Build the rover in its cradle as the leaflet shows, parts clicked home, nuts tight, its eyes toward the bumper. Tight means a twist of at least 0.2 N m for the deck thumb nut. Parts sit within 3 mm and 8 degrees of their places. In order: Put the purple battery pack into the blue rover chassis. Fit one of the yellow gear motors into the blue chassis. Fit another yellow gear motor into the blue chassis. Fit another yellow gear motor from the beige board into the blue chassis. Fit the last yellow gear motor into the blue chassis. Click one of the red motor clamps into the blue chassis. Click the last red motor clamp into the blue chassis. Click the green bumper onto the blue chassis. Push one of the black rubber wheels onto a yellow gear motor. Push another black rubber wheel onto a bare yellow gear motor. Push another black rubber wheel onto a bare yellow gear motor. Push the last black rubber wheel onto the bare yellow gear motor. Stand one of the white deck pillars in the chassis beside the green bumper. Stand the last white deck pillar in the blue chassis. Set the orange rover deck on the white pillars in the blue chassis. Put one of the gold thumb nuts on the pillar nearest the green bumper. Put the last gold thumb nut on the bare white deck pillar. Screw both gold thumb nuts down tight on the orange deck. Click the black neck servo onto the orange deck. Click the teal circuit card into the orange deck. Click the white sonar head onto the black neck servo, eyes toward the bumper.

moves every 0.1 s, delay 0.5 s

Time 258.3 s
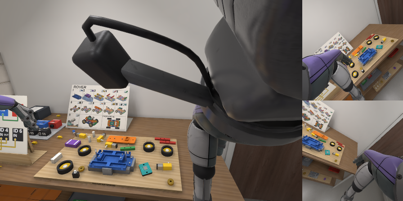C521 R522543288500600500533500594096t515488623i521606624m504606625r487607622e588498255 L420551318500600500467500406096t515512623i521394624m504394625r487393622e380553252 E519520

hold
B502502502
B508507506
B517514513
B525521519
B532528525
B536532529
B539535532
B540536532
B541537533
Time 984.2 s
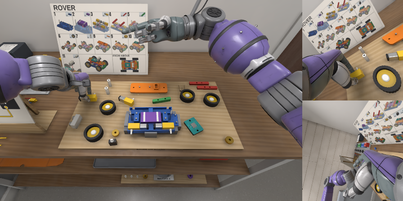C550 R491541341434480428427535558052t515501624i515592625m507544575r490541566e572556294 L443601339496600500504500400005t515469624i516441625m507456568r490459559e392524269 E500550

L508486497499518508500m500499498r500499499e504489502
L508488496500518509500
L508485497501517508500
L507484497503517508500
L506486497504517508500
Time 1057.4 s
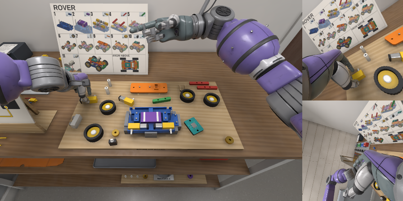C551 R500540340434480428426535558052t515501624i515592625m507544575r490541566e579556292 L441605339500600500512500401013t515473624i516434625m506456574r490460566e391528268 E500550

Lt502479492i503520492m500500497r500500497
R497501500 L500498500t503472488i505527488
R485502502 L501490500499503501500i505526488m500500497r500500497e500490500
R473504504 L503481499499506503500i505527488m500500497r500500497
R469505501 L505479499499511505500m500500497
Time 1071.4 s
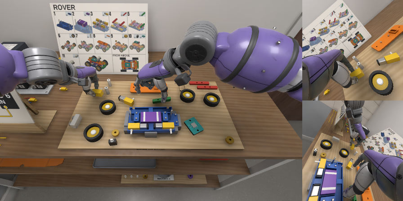C551 R503587326500600500410500544052t515501624i515592625m507544575r490541566e593548288 L447599340499600504493504400005t516467624i516439625m506455563r490457556e392524268 E500550

hold
hold
L500501500500501500500
L501502500499502500500
L501503500498503499500
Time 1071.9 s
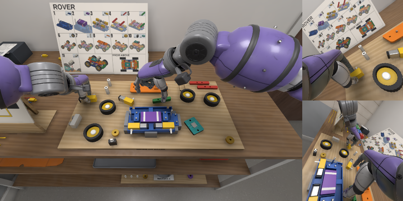C551 R503587326500600500410500544052t515501624i515592625m507544575r490541566e593548288 L441605339497600504509504400005t517467624i516439625m506455562r490457556e391527268 E500550

L501503500498504499500
L500503500499503500500t502475491
hold
hold
L500500500
hold
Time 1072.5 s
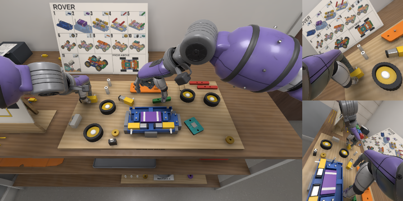C551 R503587326500600500410500544052t515501624i515592625m507544575r490541566e593548288 L442606339498600502505502400005t517467624i516439625m506455562r490457556e391527268 E500550

R500497502497501501500 Lt501486496i503514495
R500491504492502503500 L500500500t500499500i500499500
R500486506488504506500 Lt500501500
R500483507485505507500e496494503 L500500500t500501500i499499500
R500482508483505507500e494494504 Lt500502500i499499500
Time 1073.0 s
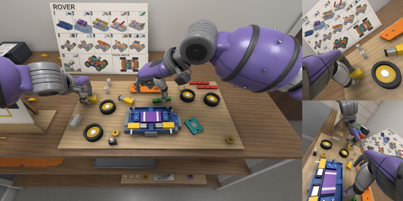C550 R503587326500600500410500544052t515501624i515592625m507544575r490541566e593548288 L442607339498600502504502400005t516468625i516441625m506455562r490457556e392528268 E500550

R500481508483505508500e493495505 L500500500t500502500i500498500
R500483507483504508500 L500500500t500506499i500493500m500501504r500501504
R500482506484504508500 L500497500t500504499i500494500r500503506
R500481506483505508500 L500494500t499503500i499496500m500501508r500502508
R501482506483505507500 L500492500500499499500t499500500
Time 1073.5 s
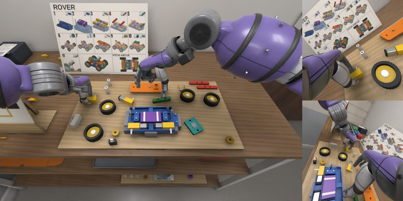C550 R502580329490597479413502550052t515501624i515592625m507544575r490541566e590547289 L442607339498600502504502400009t516471625i515438625m506455562r490457556e392528268 E500550

R501483506483505507500 L500490500499498499500r500500504
R500483506483505507500 L500489500499498499500m500499503
R501484505483505508500 L500489501t500501500i500499500m500500502
R500483505483505508500 L500491501499499499500m500500502r500500501
R501484505483505507500 L500494500m500500502
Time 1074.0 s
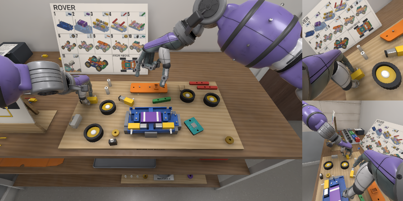C551 R502570331474584452417506556052t515501624i515592625m507544575r490541566e587546291 L442605339498600501504502400016t515475624i515431625m506457570r490460563e391527268 E500550

R500483505483505507500 L500497500
R500484505484505508500 Li500501500
R500483505483505508500
R500484504483505507500e497500501 Lm500500501
R500483504483505507500e498500501
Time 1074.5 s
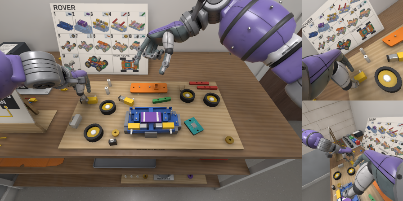C551 R502560333459561432421513560052t515501624i515592625m507544575r490541566e583547293 L442600339500600500507500400017t515476624i515430625m506457573r490460566e391525267 E500550

R501484504483505508500e499502500
R500484504483505508500
R500484504483505508500
R500484503483505508500
R500486504483505508500
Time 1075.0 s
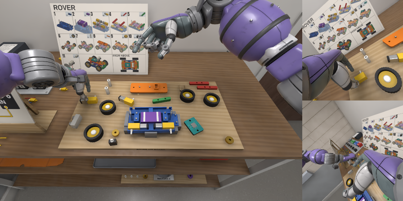C550 R501550335446533422424522562052t515501624i515592625m507544575r490541566e581548294 L442600339500600500507500400017t515476624i515431625m506457574r490460566e391525267 E500550

R499489505483505508500
R498496507484504507500
R498502508487504506500
R499505506491503504500
hold
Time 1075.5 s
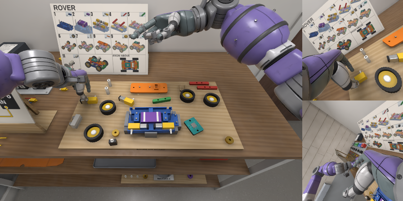C550 R501541337437500423426530561052t515501624i515592625m507544575r490541566e581551293 L442600339500600500507500400017t515476624i515431625m506457574r490460566e391525267 E500550

hold
R499500500
hold
L500504500500499500500
L500511499
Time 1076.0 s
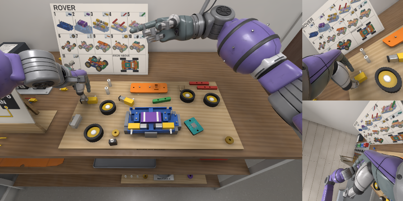C551 R500540340433480428427535558052t515501624i515592625m507544575r490541566e580555292 L442600339500600500507500400017t515476624i515431625m506457574r490460566e391525267 E500550

L500516499t500495500i500505500
L500516499
L500512500t500495500i500505500
L500506500t500496500i501505500
Lt500496500i501505500
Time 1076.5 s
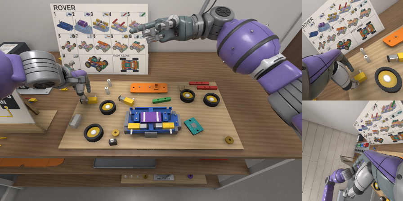C550 R500540340433480428427535558052t515501624i515592625m507544575r490541566e579555292 L442602339500600500508500400017t515476624i515431625m506457574r490460566e391526267 E500550

Lt500496500i501505500
Lt500496499i500505499
Lt501486495i502515494m500500497r500500498
Lt502476490i504524489r500500497
R492501502 L501495500500501501500t503472489i505526488m500500497
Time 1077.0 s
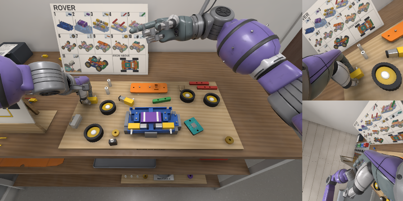C551 R500540340433480428427535558052t515501624i515592625m507544575r490541566e579555292 L442607339500600500508500400008t515470625i516437626m506457574r490460566e392529268 E500550

R479502504 L502485499500504502500m500500497r500500497e499490498
R470504503 L504479499500509504500t503473489m500500497r500500497e500485499
R471506498 L506481498499514507500m500500497
R480507496 L509485497499517508500m500500497r500500497
R491503497 L509484498499518508500
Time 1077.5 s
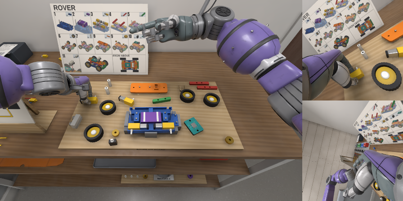C550 R499540340433480428427535558052t515501624i515592625m507544575r490541566e579555293 L442607339500600500507500400005t515468624i516440625m506457572r490460563e391528268 E500550

L509486497499518508500m500500497r500499497
L509486497499518509500
L508486497499518509500m500500497r500499498e502494501
L508485497500518508500e501496500
L508486496501518508500
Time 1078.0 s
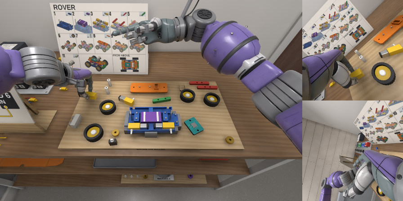C551 R488542340433480428427535558052t515501624i515592625m507544575r490541566e572556294 L444598338490599500486499401004t515468624i516440625m507456568r490460560e392522268 E500550

L508485497502518508500m500499498r500499499
L507486497503518509500
L506485497505517509500
L506485496506517508500
L505486496506516508500
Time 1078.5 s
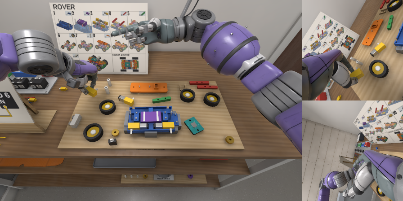C551 R487542340433480428427535558052t515501624i515592625m507544575r490541566e572557294 L448590337475597506456494411004t515467624i516440625m507456564r490458557e393519268 E500550

L505485496506517508500e495500493
L505485496506517508500e495501493
L505486496505517508500e498499495
L505486497506517508500
L505486497506517508500
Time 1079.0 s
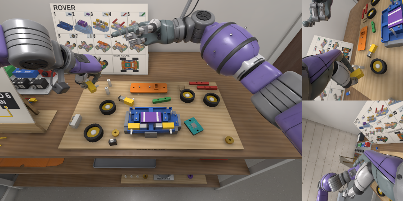C550 R487543340433480428427535558052t515501624i515592625m507544575r490541566e572556294 L451583335465591523431491428005t515467624i516440625m507455562r490457556e392515267 E500550

L505485497506516508500
L505485496506517509500e496501494
L505486496506517508500e495503493
L504486496506517508500
L504486497506516508500
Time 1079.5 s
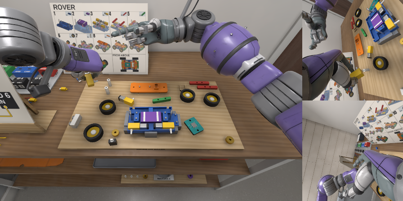C551 R487542340433480428427535558052t515501624i515592625m507544575r490541566e572556294 L454573334462580546412485454005t515467624i516440625m507455562r490457556e390514262 E500550

L503489498504513507500
hold
L500499500
L500501500500500500500
hold
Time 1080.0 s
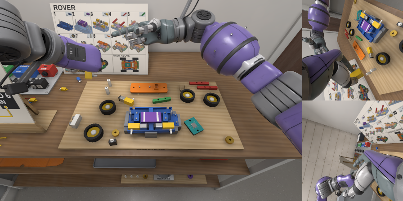C550 R487542340433480428427535558052t515501624i515592625m507544575r490541566e572556294 L457566333468569565405475480005t515467624i516440625m507455562r490457556e388514259 E500550

hold
L502494498503507503500e498503497
L503488497505514506500e496505494
L504485497506517508500
L503485498506517508500
R500500501 L504485498507517508500
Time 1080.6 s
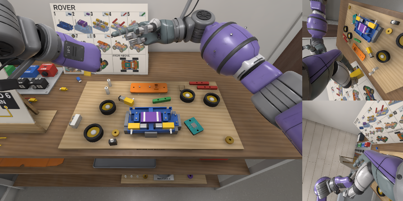C551 R487542340433480428427535558052t515501624i515592625m507544575r490541566e572556294 L457564333470566568405472485005t515467624i516440625m507455562r490457556e388513259 E500550

L504486497506517508500e497502495
L503486497506517509500e497503496
L502486498506517509500
L503486498506517508500
L504485498506517508500
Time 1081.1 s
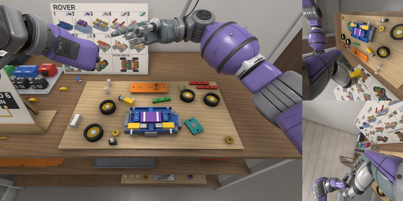C551 R487542340433480428427535558052t515501624i515592625m507544575r490541566e572556294 L459557332483555582409460508005t515467624i516440625m507455562r490457556e386514255 E500550

L503485498506517508500
L503485498506517508500
L503485498506517509500e500502501
L503485499507517509500
L503486499506517508500
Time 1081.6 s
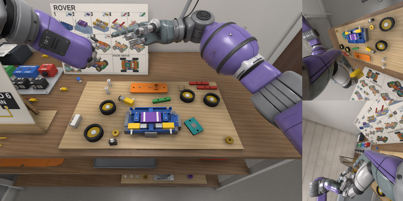C551 R487543340433480428427535558052t515501624i515592625m507544575r490541566e572556294 L462549331502545589422445529005t515467624i516440625m507455562r490457556e385515253 E500550

L503486499506517508500
L504486499507517508500
L504489499507516508500
L506492498508516507500
L507497498508517506500
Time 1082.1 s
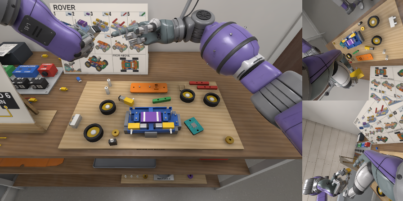C551 R487542340433480428427535558052t515501624i515592625m507544575r490541566e572556294 L464541330524536590443430543005t515467624i516440625m507455562r490457556e385515253 E500550

L508502497509517505500
L509507497510516505500
L510509497511516504500e499504499
L511509498510515504500e500502501
L513508505507511503500
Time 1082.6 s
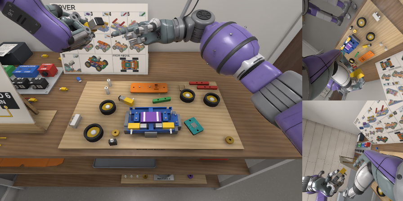C551 R487542340433480428427535558052t515501624i515592625m507544575r490541566e572556294 L467535329544530585465419547005t515467624i516440625m507455562r490457556e386514254 E500550

L515506511504506501500
L510504509
L504501503
L500500500
hold
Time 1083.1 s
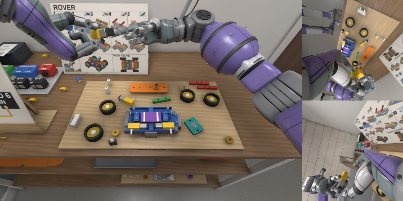C550 R487542340433480428427535558052t515501624i515592625m507544575r490541566e572556294 L474539328565520573485409539005t515467624i516440625m507455562r490457556e386516256 E500550

R501499499
R504496497505498497500
R507493495511497495500
R508494494515496493500
R508499493516495493500
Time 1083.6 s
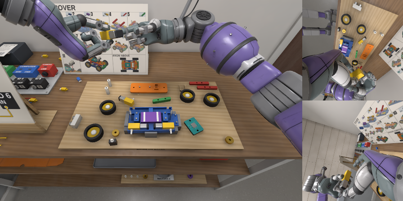C550 R487543340433480428427535558052t515501624i515592625m507544575r490541566e572556294 L477540331567519572486408538005t515467624i516440625m507455562r490457556e387516259 E500550

R507506494517495492500
R505511495518495492500 L500499501499499500500
R504514496517495492500 L499495506496496499500
R504515496517495492500 L499491511492491498500
R504516496517495492500 L499492515489488497500
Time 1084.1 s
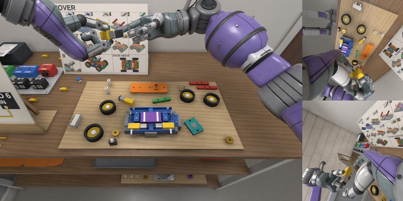C550 R490541338436497423427531560052t515501624i515592625m507544575r490541566e574553295 L477540331567519572486408538005t515467624i516440625m507455562r490457556e387516259 E500550

R504516496517495493500 L499496515488487497500
R503516496517494492500 L499503513487486496500
R503515496517495492500e507493499 L500510511487485496500e508493509
R503515495517495492500e509494498 L500516509487485497500
R504516495517495492500e510496497 L500519507488486497500
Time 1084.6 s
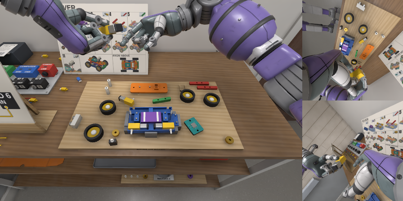C551 R493550335446533423424521562052t515501624i515592625m507544575r490541566e576548296 L476538335559525577479413545005t515467624i516440625m507455562r490457556e390514262 E500550

R503517495517495493500 L500521507487486496500
R503516495518495492500 L500522508487486496500
R503516495518495492500 L500522508487486496500
R503516494517495492500 L500521508487486497500
R503517494517495493500 L500521508487486497500e509501511
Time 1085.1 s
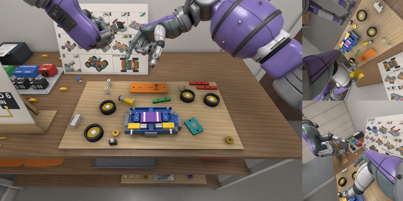C550 R496559333459562433421513560052t515501624i515592625m507544575r490541566e579546295 L475544340541541582461427556005t515467624i516440625m507455562r490457556e394511268 E500550

R504517494517495493500 L500521508487486496500e509500510
R504517494517495492500 L501521508488486496500
R504517493517495492500 L500522508487486496500
R504516492517495492500 L500521508487486496500
R504517492517495492500 L499521509487486497500
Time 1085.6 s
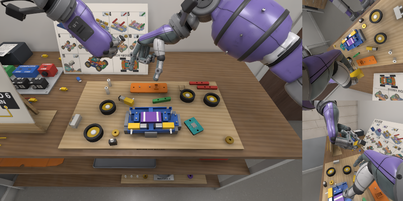C551 R498569331475585454417506555052t515501624i515592625m507544575r490541566e584546293 L475556345523558578441444559005t515467624i516440625m507455562r490457556e398512273 E500550

R505518492517495492500 L500522509487486497500
R505518493516495493500e510499494 L500521509488486496500
R504519494513496495500 L499522509488485496500
R502517496508498497500 L500521509488486496500e510506509
R501512497503499498500 L500521509487486497500
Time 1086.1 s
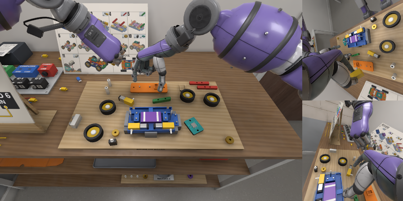C551 R501578328491598481413502549052t515501624i515592625m507544575r490541566e589546290 L474568348509574566424462553005t515467624i516440625m507455562r490457556e403515279 E500550

L499521509487486497500
L499522509487486496500
R500500500 L499522510487486496500
L499521511488486496500
L498521512488486497500
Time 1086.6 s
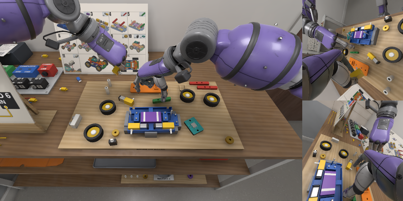C551 R503587326500600500410500544052t515501624i515592625m507544575r490541566e593547288 L474579352500587549410479538005t515467624i516440625m507455562r490457556e409518285 E500550

L498522512487485497500e518513511
L499521512487486496500e520514511
L498521513488486496500
L498521512489487497500
L498521509491489498500
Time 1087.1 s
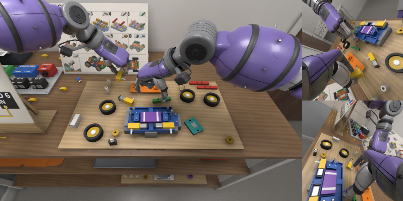C551 R503587326500600500410500544052t515501624i515592625m507544575r490541566e593547288 L473591357496596526402492517005t515467624i516440625m507455562r490457556e416526290 E500550

L499520506494493498500
L500513503
hold
hold
L499500500
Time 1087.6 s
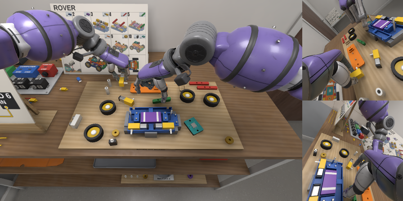C551 R503587326500600500410500544052t515501624i515592625m507544575r490541566e593547288 L472602362499600505400499496005t515467624i516440625m507455562r490457556e424534295 E500550

L500498500500499500500
L502489499500496500500
L504479497500492500500
R500500500 L506476493500487500500e479474494
L508480490500483500500
L506483488500481500500
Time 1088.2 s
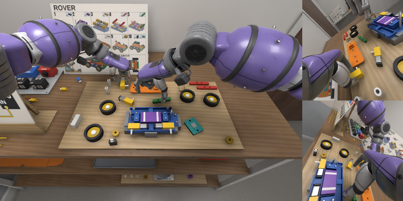C550 R503587326500600500410500544052t515501624i515592625m507544575r490541566e593547288 L472606363500600502400500491005t515467624i516440625m507455562r490457556e428538296 E500550

L502486487500480499500
L495489486500480499500
L490493486499480499500
L485495486499480500500e482480484
L482497485500480500500e482483483
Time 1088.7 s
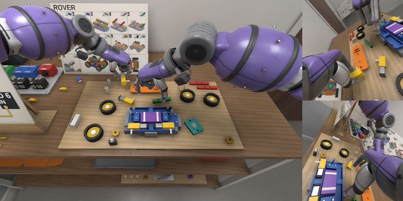C551 R503587326500600500410500544052t515501624i515592625m507544575r490541566e593547288 L475596360499600502404500471005t515467624i516440625m507455562r490457556e418526292 E500550

L480498485500480500500e483485483
L480499484499480500500e484487483
L481499487500480500500e484494484
L481503488500480500500e482503484
L480505490500479500500e480513484
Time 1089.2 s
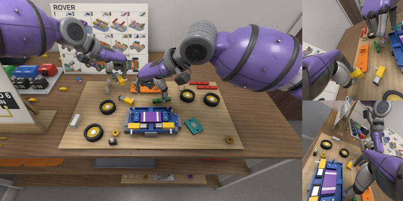C550 R503587326500600500410500544052t515501624i515592625m507544575r490541566e593548288 L470592353499600501421500439005t515467624i516440625m507455562r490457556e408515284 E500550

L480507491500479500500e481522486
L480510493500479500500e483523487
L480511495500480500500
L479513494500480500500
L479513494500480500500
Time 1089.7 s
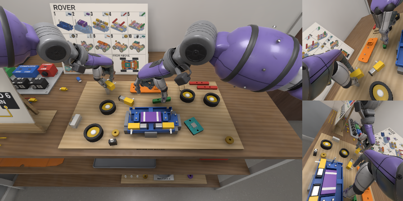C551 R503587326500600500410500544052t515501624i515592625m507544575r490541566e593547288 L460592345499600501447500415005t515467624i516440625m507455562r490457556e399514275 E500550

L479513494500480500500
L481513495500481500500
L485516496500485500500
L490517497500490500500
L495512499500495501500
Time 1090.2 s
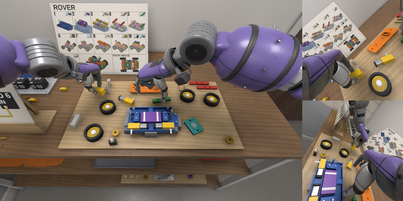C551 R503587326500600500410500544052t515501624i515592625m507544575r490541566e593547288 L449598342499600500481500402005t515467624i516440625m507455562r490457556e393522269 E500550

L499504500
L500500500
hold
hold
L500501500
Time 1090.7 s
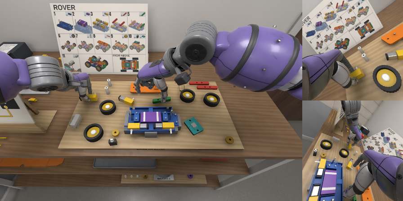C551 R503587326500600500410500544052t515501624i515592625m507544575r490541566e593547288 L442606339500600500508500400005t515467624i516440625m507455562r490457556e392527268 E500550

L500502500499500500500
L501503500
L501504500499500500500
hold
Lt504473488i505525489r500499500
hold
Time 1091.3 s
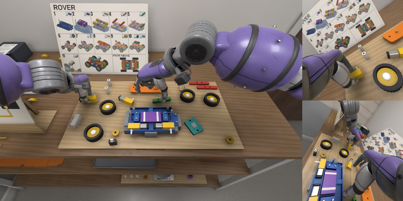C551 R503587326500600500410500544052t515501624i515592625m507544575r490541566e593547288 L441606339499600500508500400005t515467624i516440625m507455562r490457556e392527269 E500550

hold
R500494503495501502500 Lt501486496i502513496
R500488505490503505500 Lt500500501i500501500r500501500
R500484507486505507500 L500500500t500501500i500499500
R500483507484505507500 Lt500501500i500499500
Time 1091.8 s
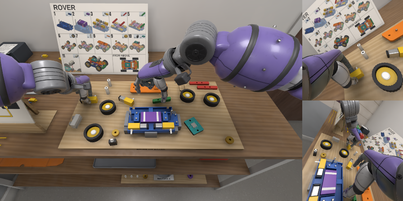C550 R503587326500600500410500544052t515501624i515592625m507544575r490541566e593547288 L442607339499600499508499400005t515467624i516440625m507455562r490457556e392528269 E500550

R500481508483505507500 L500500500t500501499i500498499
R500482507483505507500 L500499500t500502500i500498500
R500482507483505508500 L500498500t500506500i500494500m500501504r500501504e501496501
R500482507483505508500 L500496500t500505500i500495500r500502506
R501483506483505508500 L500494500t500503500m500501509r500502506
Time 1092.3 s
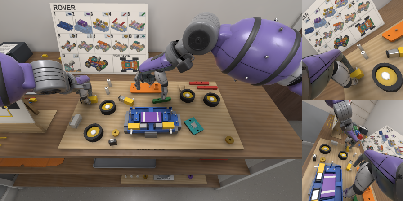C550 R503582328493599485412501548052t515501624i515592625m507544575r490541566e591546289 L442607339499600499508499400008t515469624i515438625m507455562r490457556e392528269 E500550

R501483506483505508500 L500491500r500501506
R500483505483505508500 L500489500500501499500m499500506
R500483505484504507500 L500489499501501499500t500501500i500499500r500500503
R501483505483504507500e493497504 L499490500m500500502
R501483505483505507500 L499492500r500500501
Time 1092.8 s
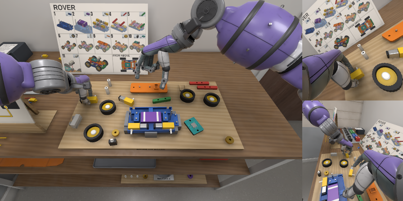C551 R502572330477587457416505555052t515501624i515592625m507544575r490541566e587546291 L442606339499600499508499400016t515475624i515432625m507456566r490459560e392526269 E500550

R501483506483505508500 L500495500m500500501
R500484505483505508500
R500484505483505507500
R500484504483505507500
R500484504484505508500
